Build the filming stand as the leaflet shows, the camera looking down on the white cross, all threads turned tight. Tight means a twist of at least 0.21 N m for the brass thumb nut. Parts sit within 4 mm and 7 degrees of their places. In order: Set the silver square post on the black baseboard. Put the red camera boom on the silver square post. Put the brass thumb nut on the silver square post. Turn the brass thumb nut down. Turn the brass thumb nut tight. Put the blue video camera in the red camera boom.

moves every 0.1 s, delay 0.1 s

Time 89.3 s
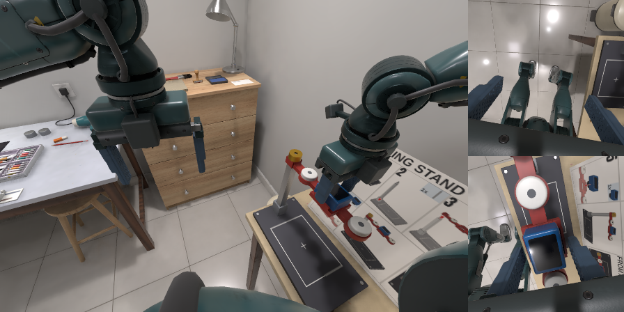C541 R553575306503600504593495537058e608487267 L473555303501600501598499522110e403519281

R496471499
R491468498e497494492
R483470497e495496502
R477474496e493498511
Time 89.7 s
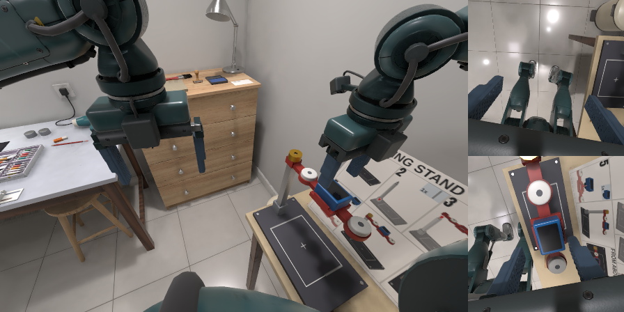C541 R550562306503600505593495537058e608486263 L473555303501600501598499522110e403519281

R474481496e490498517
R474486496e488498519
R478491497e490500518
R484494498e493502515
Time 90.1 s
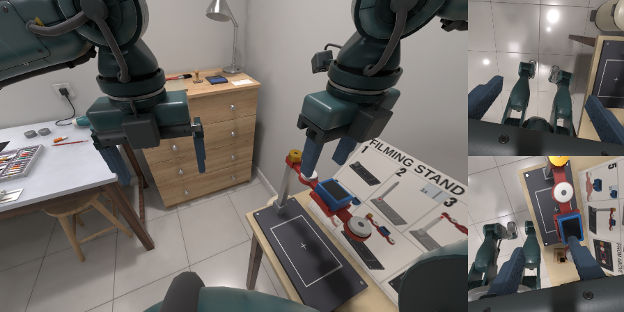C541 R539554304504600504593495537058e604484269 L473555303501600501598499522110e403519281

R491497499e496501508
Re499501502
hold
hold
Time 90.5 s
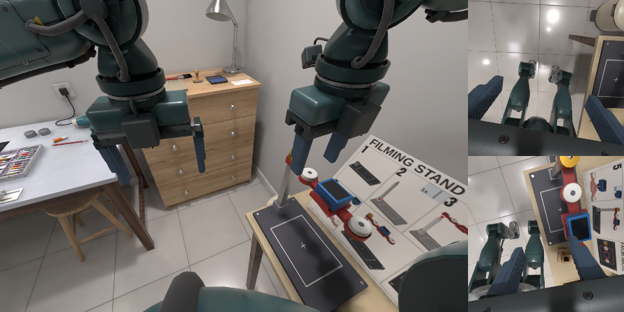C541 R535552304503600504593495537058e602485273 L473555303501600501598499522110e403519281

hold
hold
hold
hold
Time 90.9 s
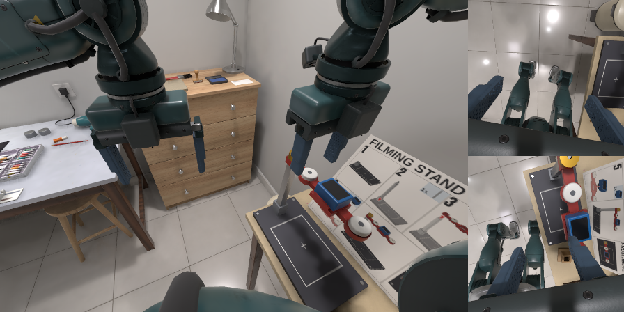C541 R535552304503600504593495537058e602485273 L473555303501600501598499522110e403519281

hold
hold
hold
hold
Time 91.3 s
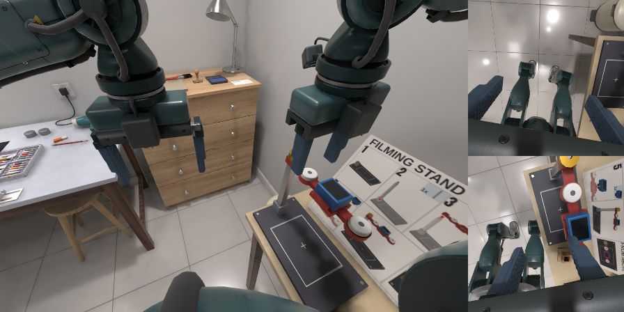C541 R535552304503600504593495537058e602485273 L473555303501600501598499522110e403519281

done
